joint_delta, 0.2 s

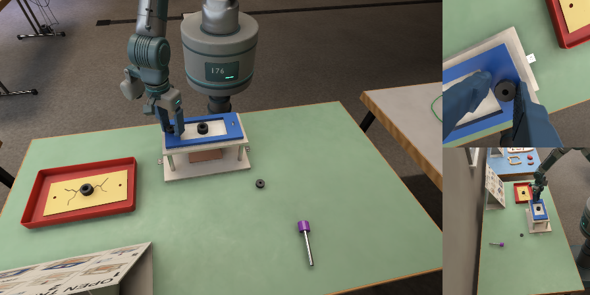R joints 22 41 105 0 34 -168, 532 -202 160, 0 0 -100, -55 -83 0, 37. Torso joints 251. Base. Camera 1069 -74 695, -64 5 -77, 7 100 1

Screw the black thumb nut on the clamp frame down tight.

R497497506500498647464
